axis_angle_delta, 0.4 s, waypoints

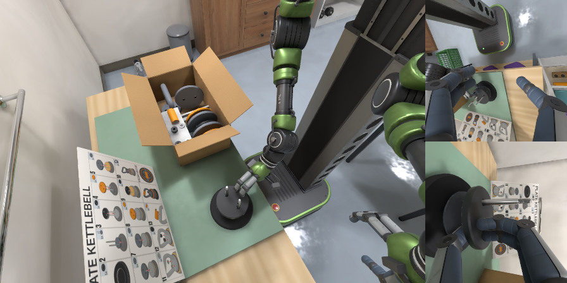R 444 138 99, 93 30 -21, 20 6 98, 5, tips 0 -38 151, 12 -17 121, -12 -15 123. L 265 391 263, -15 -40 -90, 30 85 -43, 70, tips 0 44 145, 12 -43 147, -12 -43 147. Base. Camera 575 333 776, -18 -52 -83, -92 40 -5

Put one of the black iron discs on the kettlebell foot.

right position: -0.2 0.0 -1.4; rotation: 0.11 0.71 0.69 0.1; gripper: 0.0; thumb: 0.0 2.7 -0.6; index: 0.0 -1.0 -0.9; middle: 0.0 -0.3 -0.3
left position: -0.1 -0.1 0.0; gripper: 7.0; thumb: 0.0 0.0 0.0; index: 0.0 -0.1 0.0; middle: 0.0 -0.1 0.0
base: 0.0 0.0 0.0
